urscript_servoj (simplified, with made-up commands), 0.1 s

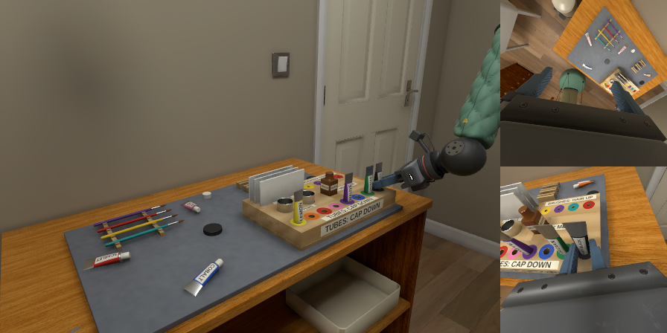R joints 52 92 -124 125 -47 -61 136, 391 -588 78, 83 -23 -51, -27 -96 0, 22. L joints 106 20 -90 82 -76 97 -117, 840 -36 625, 0 0 -100, 0 -100 0, 110. Torso joints 874. Camera 327 302 403, 44 -84 -31, -89 -45 -3
right: servoj([0.9123, 1.6020, -2.1587, 2.1887, -0.8138, -1.0578, 2.3673])
right: rq_move(204)
left: servoj([1.8453, 0.3494, -1.5671, 1.4292, -1.3313, 1.6983, -2.0454])
left: rq_move(0)
set_torso([0.874])

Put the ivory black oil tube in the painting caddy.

right: servoj([0.9117, 1.5996, -2.1592, 2.1878, -0.8154, -1.0619, 2.3686])
right: rq_move(174)
